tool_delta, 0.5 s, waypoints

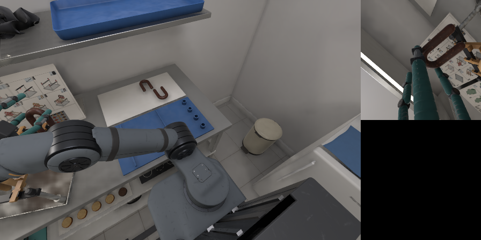R -493 366 314, -19 30 93, 7 95 -29, 74. Base. Camera 669, 0 81 59, 100 0 0

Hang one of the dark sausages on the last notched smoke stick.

R501500500500500500496 B500520500
